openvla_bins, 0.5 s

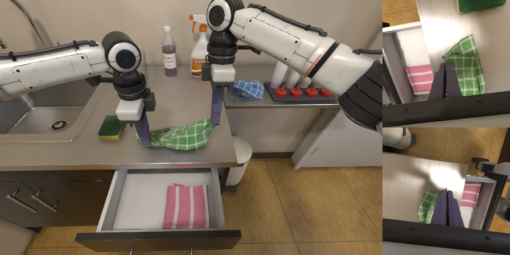R 71 -25 517, 0 80 60, 0 60 -80, 3. L -133 35 523, 0 69 72, 0 -72 69, 3. Base. Head 0 46. Camera 1370, 0 -70 -72

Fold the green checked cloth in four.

125 112 89 113 127 127 6 128 110 104 127 128 128 7 128 128 128 128 128
